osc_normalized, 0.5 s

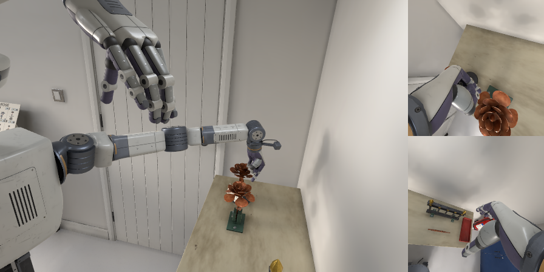R 482 76 1526, 0 0 -100, 100 0 0, 96, tips 15 -12 123, 21 106 124, 4 106 125, -13 107 122, -28 104 102. L 458 750 1043, -9 -43 -90, -18 -88 44, 0, tips 21 -44 80, 17 -46 124, 6 -44 74, -10 -40 66, -22 -39 60. Base. Camera 736 -167 1620, -46 80 -38, 86 51 4

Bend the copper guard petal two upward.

[0.000, 0.000, 0.000, 0.000, 0.000, 0.000, -1.00, 0.000, 0.000, 0.000, 0.000, 0.000, 0.000, 0.000, 0.000, 0.000, 0.000, 0.000, 0.000, 0.000, 0.000, 0.000, 0.206, -0.103, -0.009, 0.023, -0.015, -0.369, 1.00, 0.000, 0.000, 0.000, 0.000, 0.000, 0.000, 0.000, 0.000, 0.000, 0.000, 0.000, 0.000, 0.000, 0.000, 0.000, 0.000, 0.000, 0.000]
